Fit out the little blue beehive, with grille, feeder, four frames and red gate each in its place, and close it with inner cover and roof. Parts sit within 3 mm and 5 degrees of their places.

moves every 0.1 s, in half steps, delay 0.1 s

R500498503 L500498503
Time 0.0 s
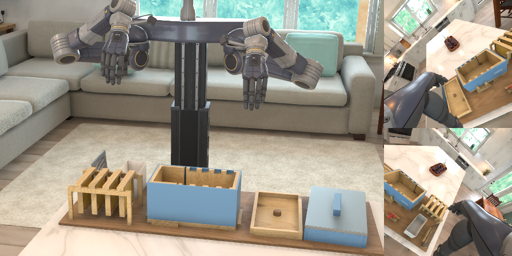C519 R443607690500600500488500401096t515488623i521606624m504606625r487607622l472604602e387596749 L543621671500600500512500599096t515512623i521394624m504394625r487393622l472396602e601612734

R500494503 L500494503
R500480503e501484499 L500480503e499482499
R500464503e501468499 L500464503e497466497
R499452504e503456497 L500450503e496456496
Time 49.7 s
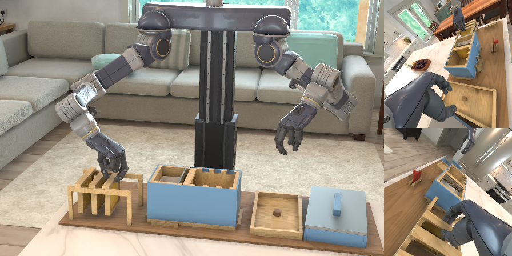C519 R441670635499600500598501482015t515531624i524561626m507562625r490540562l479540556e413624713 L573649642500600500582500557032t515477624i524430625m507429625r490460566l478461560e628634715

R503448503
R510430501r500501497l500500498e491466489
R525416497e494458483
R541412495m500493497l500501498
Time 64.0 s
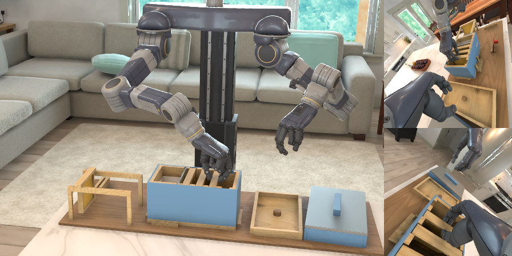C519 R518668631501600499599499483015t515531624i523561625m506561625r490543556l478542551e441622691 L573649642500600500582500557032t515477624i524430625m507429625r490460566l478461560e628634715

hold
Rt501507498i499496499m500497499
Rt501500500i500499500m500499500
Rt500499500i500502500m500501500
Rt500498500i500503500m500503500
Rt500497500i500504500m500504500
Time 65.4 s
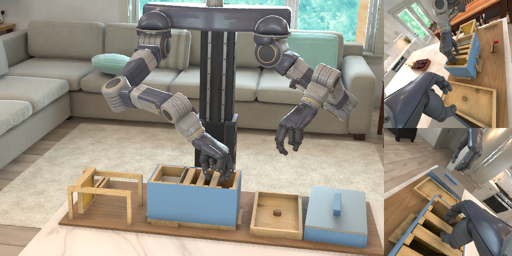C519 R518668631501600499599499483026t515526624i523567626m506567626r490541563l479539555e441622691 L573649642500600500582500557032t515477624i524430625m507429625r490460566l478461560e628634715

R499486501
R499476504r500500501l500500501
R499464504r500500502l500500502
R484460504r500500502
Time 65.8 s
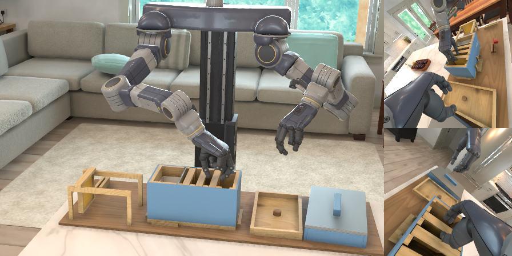C519 R518665631501600499599499483026t515526624i523567626m506567626r490541563l478539556e441621691 L573649642500600500582500557032t515477624i524430625m507429625r490460566l478461560e628634715

R460466506r500500502l501500502e472484506
R431478508500500497500e455494517
R408490511500500497500e444508532
R395498512500500497500l500500501e442514539
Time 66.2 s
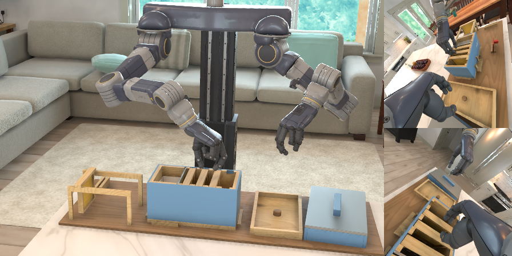C519 R510658631501600499599499483026t515526624i523567626m506567626r490541566l479539559e435618693 L573649642500600500582500557032t515477624i524430625m507429625r490460566l478461560e628634715

R390500512500500497500e444512540
R391500511500500497500e449510540
R394500511500500497500e456508539
R394498511500500497500e461504537
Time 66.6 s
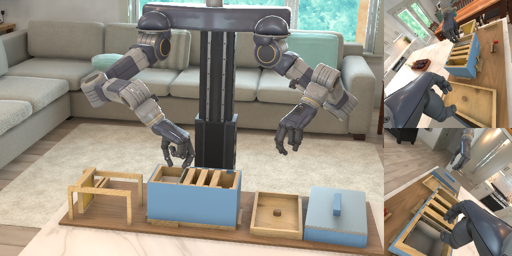C519 R487658633504600499598496483026t515526624i523567626m506567626r490541566l479539560e422621702 L573649642500600500582500557032t515477624i524430625m507429625r490460566l478461560e628634715

R393500512500500497500e465500533
R391500511e469498531
R391500511500500497500e473496527
R393500512e476492524
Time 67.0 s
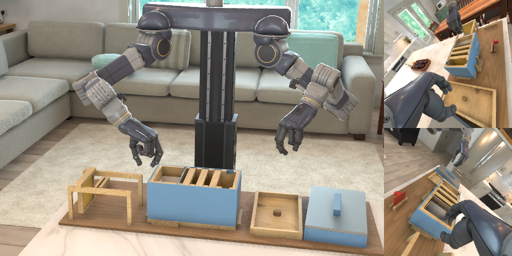C519 R464658635506600498598494483026t515526624i523567626m506567626r490541566l479539560e414622710 L573649642500600500582500557032t515477624i524430625m507429625r490460566l478461560e628634715

R393498512500500497500e479488519
R394498511e483484511
R394500511499500499500e486480506
R400504511499500499500
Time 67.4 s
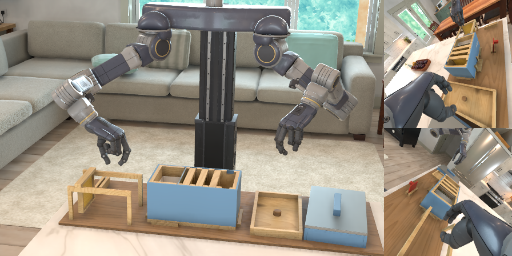C519 R440658638508600498598491483026t515526624i523567626m506567626r490541566l479539560e409620715 L573649642500600500582500557032t515477624i524430625m507429625r490460566l478461560e628634715

R412510509
R439520508501500499500
R470526504
R492524503
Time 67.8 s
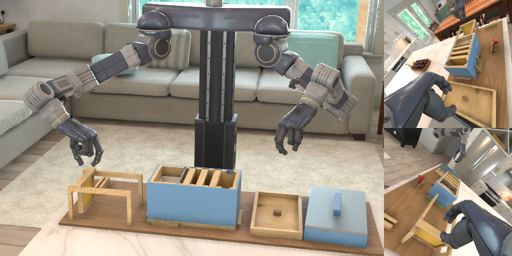C519 R422661639510599498598489483026t515526624i523567626m506567626r490541566l479539560e407617715 L572649642500600500582500557032t515477624i524430625m507429625r490460566l478461560e628634715

hold
hold
R503498503
hold
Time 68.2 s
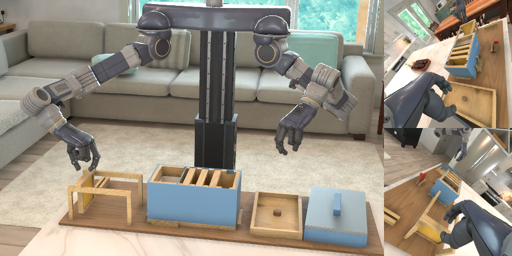C519 R421664639510599498598490483026t515526624i523567626m506567626r490541566l479539560e408618715 L573649642500600500582500557032t515477624i524430625m507429625r490460566l478461560e628634715

hold
hold
R503498503
hold
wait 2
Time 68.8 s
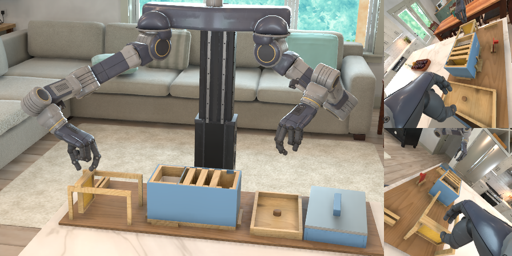C519 R421664639510599498598490483026t515526624i523567626m506567626r490541566l479539560e408618715 L572649642500600500582500557032t515477624i524430625m507429625r490460566l478461560e628634715

R501512501
R501524501t500504500i500495500m500495500
R501528501t500505500i500494500m500494500
R500524503i500494500m500494500
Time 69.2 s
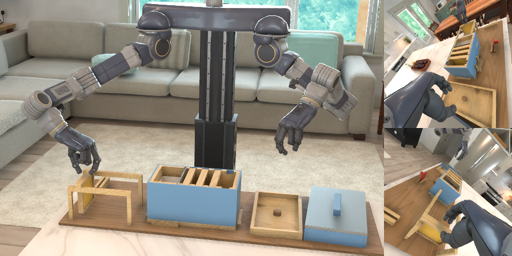C519 R421667639510599498598490483022t515528624i523565626m506565626r490541566l479539560e409619714 L572649642500600500582500557032t515477624i524430625m507429625r490460566l478461560e628634715

R500514503t500504500i500494500m500494500
Rt501500500i500498500m500499500
Rt501506498i500496498m500497498r500500499l500501499
Rt501512496i499494497m500495496r500500497l501500497
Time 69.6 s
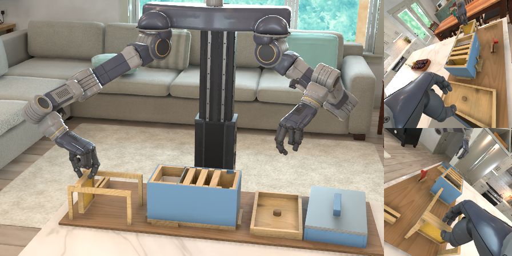C519 R421670639510599498598490483017t515529625i524561626m506561626r490541566l479539560e410620714 L573649642500600500582500557032t515477624i524430625m507429625r490460566l478461560e628634715

Rt501515495i499493497m500493496l501500497
Rt501514496m499493498r500500497l501500497
R500496503m499493498r500500497l500500497
R500484503r500500497
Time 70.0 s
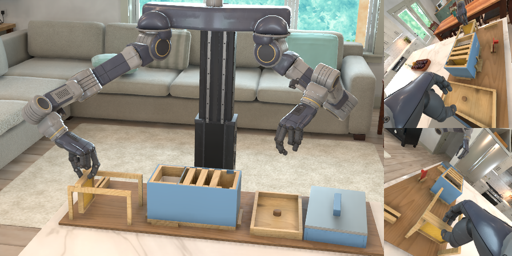C519 R421670639510599498598490483015t515531624i524561625m506561625r490540562l479539556e410620714 L572649642500600500582500557032t515477624i524430625m507429625r490460566l478461560e628634715

R501468501r500500497l500501498
R507444501e489476500
R513424501r500501497l500501498e486468500
R530414498e491470497
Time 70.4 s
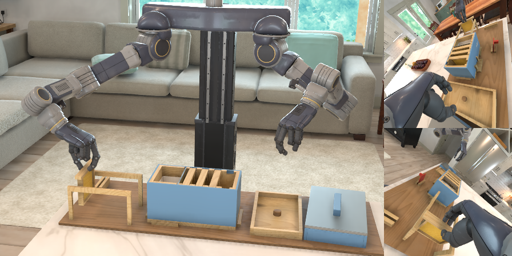C519 R422662639510599498598490483015t515531624i524561625m506561625r490540559l479540553e408618714 L572649642500600500582500557032t515477624i524430625m507429625r490460566l478461560e628634715

R549410495e497472489
R561410492r499501499l500501499e501470484
R568416491
R581442492
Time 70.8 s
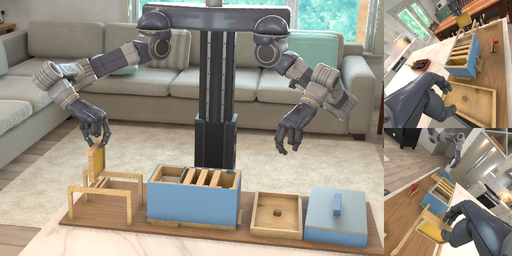C519 R432642637510599498598490483015t515531624i524561625m506561625r490542557l478541552e406612714 L572649642500600500582500557032t515477624i524430625m507429625r490460566l478461560e628634715

R595468492r500501499l500501499
R603488495e520506477
R606496495e521506479
R606498495e527506473
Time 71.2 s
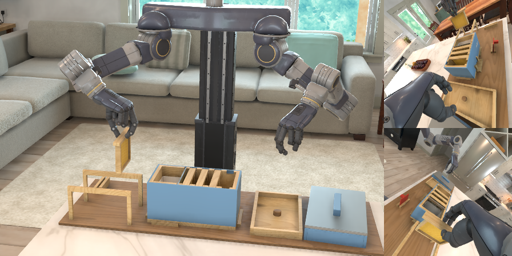C519 R453636635510600498598490483015t515531624i524561625m506561625r490543556l478542551e409611709 L573649642500600500582500557032t515477624i524430625m507429625r490460566l478461560e628634715

R606500495e531506469
R606500495e535506467
R606500495e538500464
R605498494e542496463
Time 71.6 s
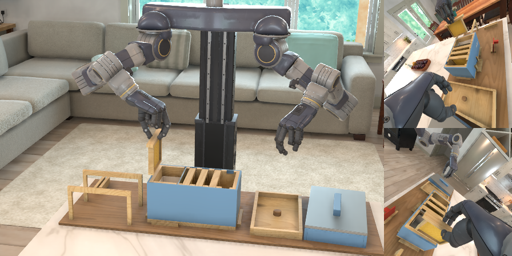C519 R477636633510600498598490483015t515531624i524561625m506561625r490543556l478542551e416612703 L573649642500600500582500557032t515477624i524430625m507429625r490460566l478461560e628634715

R606498495e546496464
R605498496e552494461
R603498495e556492463
R603498495e563492461
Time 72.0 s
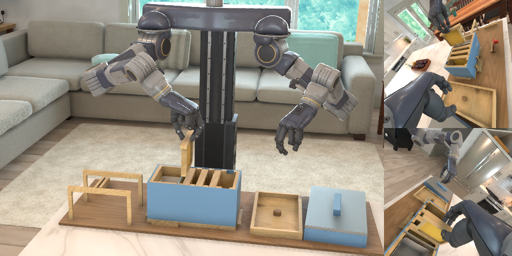C519 R500637631510600498598490483015t515531624i524561625m506561625r490543556l478542551e425611695 L573649642500600500582500557032t515477624i524430625m507429625r490460566l478461560e628634715

R603500495e566490464
R595500495501500499500e563488470
R579502497e558488476
R551510500499500499500
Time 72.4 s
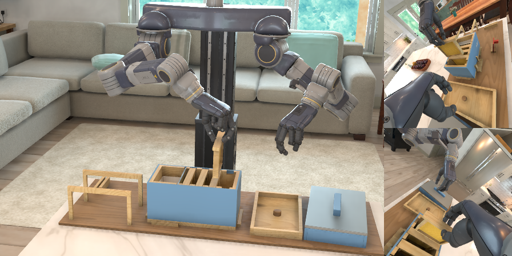C519 R522637629510600499598490483015t515531624i524561625m506561625r490543556l478542551e439608688 L573649642500600500582500557032t515477624i524430625m507429625r490460566l478461560e628634715

R524518501
R506514503
hold
hold
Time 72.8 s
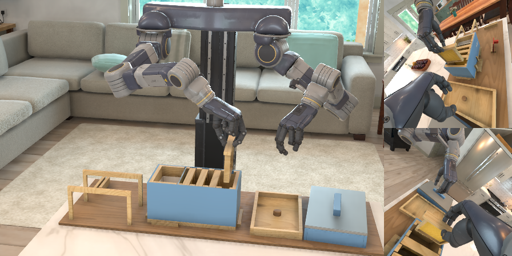C519 R527640629510599498598490483015t515531624i524561625m506561625r490543556l478542551e444609686 L573649642500600500582500557032t515477624i524430625m507429625r490460566l478461560e628634715

hold
hold
hold
hold
